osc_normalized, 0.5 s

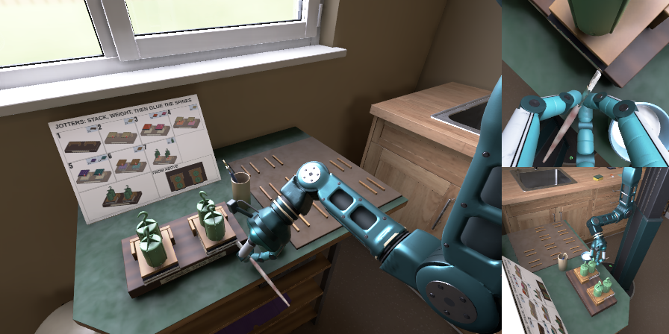R 256 228 31, 12 36 -93, 58 -79 -22, 1, tips 0 -14 152, 4 2 152, -6 4 152. Base. Camera -103 266 551, 80 -10 -59, -14 -99 -2

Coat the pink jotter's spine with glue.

[-0.169, 0.197, -0.001, 0.000, 0.000, 0.000, 0.86, 0.000, 0.000, 0.000, 0.000, 0.000, 0.000, 0.000, 0.000, 0.000, 0.000, 0.000, 0.000]
